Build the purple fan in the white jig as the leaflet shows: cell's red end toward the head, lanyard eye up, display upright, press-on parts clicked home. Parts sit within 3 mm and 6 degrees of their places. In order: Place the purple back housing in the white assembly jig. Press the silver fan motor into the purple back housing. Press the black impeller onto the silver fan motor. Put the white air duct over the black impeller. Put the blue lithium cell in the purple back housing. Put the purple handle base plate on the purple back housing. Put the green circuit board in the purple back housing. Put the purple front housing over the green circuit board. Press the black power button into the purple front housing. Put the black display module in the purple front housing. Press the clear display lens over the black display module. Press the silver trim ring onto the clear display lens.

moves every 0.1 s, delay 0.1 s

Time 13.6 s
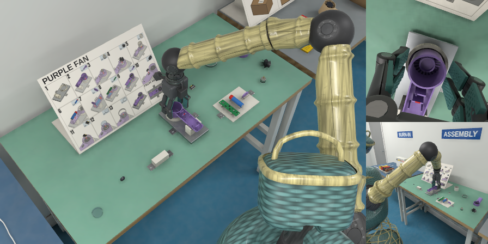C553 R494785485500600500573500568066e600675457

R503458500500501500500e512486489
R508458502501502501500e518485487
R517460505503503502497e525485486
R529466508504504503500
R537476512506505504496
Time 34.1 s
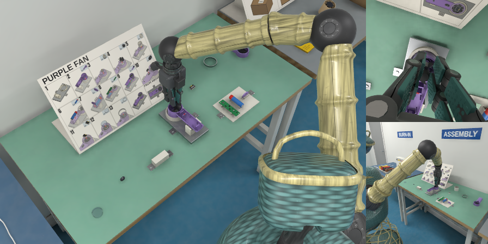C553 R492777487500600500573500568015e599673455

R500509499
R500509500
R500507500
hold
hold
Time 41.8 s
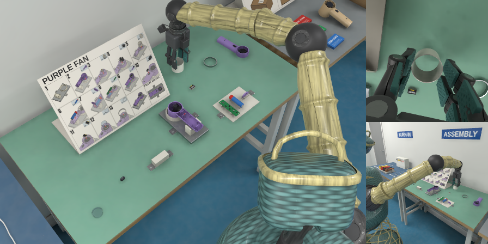C553 R497779538500600501573500568047e590695469

R513483456e528474486
R505486453e520476485
R498489452e512478485
R492490452e506480486
R490491451e503481486
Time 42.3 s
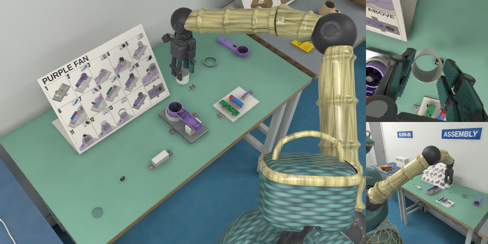C553 R500771514500600501573500568047e603680461

R490491451e501482486
R489492452e500483486
R490496457e498486488
R491500464e497490491
R495507477
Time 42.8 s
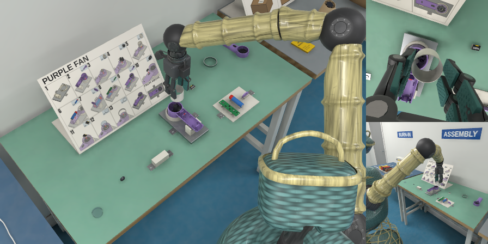C553 R496767489500600501573499568047e604670453

R497512490
R499510497
hold
hold
hold
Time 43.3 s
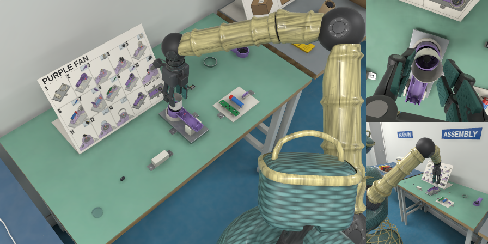C553 R495771484500600500573500568047e603670452

hold
hold
R500500500
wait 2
R500500500
hold
R499502500502500498500
R497505498505500495500
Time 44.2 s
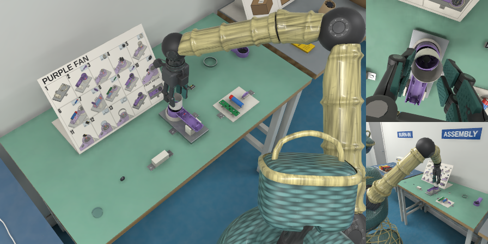C553 R495771485500600500573499568047e603670452

R497507497505500494500
R498506499
R500504500
R500502499
R498500498
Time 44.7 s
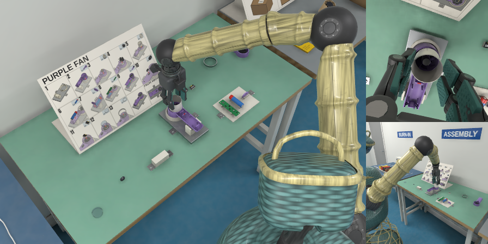C553 R494774484506600506573492568047e596667450

R497500498
R499500499499500501500
R501500500498500503500
R502501502497500504500
R503502503496500504500
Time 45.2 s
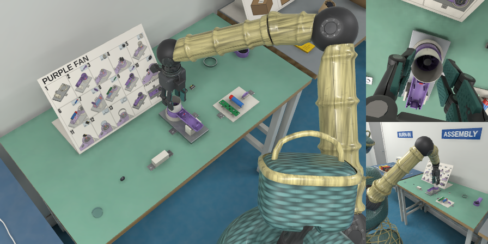C553 R493774484503600504573495568047e597668450

R502502502497500503500e513509509
R502502501498500502500
R501502500
hold
hold
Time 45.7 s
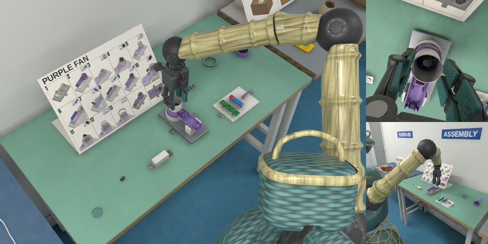C553 R494776485499600499573501568047e602672454

hold
R500508500
R500516500
R499518500
R500515500
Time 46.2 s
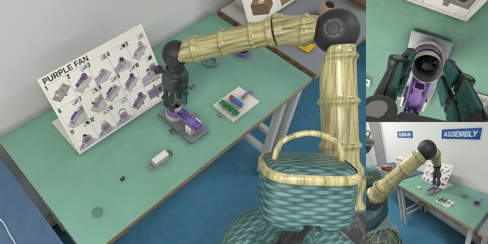C553 R494780485500600499573501568047e601672455

R500509499
hold
hold
R500501500500500500511
R500500500
